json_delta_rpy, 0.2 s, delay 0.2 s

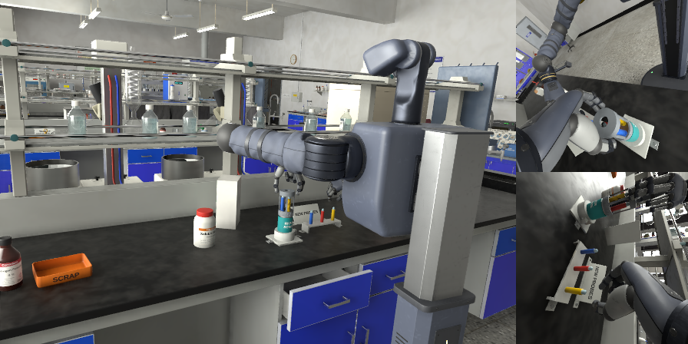R 615 -189 928, 57 -9 -82, 15 99 0, 13, tips 15 27 124, 15 66 125, 6 44 75, -10 40 66, -21 39 60. L 538 81 1000, 0 0 -100, 49 87 0, 64, tips 15 -7 125, 23 -87 126, 6 -86 126, -10 -40 66, -22 -39 59. Base. Camera -737 733 1372, 90 -37 -21, -37 -93 5

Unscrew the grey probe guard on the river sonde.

{"left": {"position": {"x": 0.2, "y": 0.0, "z": -0.4}, "rotation": {"roll": -0.1, "pitch": -0.1, "yaw": -22.3}, "grip": 0.65, "thumb": {"thumb_x": 0.2, "thumb_y": -2.9, "thumb_z": 0.0}, "index": {"index_x": 0.5, "index_y": 2.4, "index_z": 0.0}, "middle": {"middle_x": 0.3, "middle_y": 2.9, "middle_z": 0.4}}}
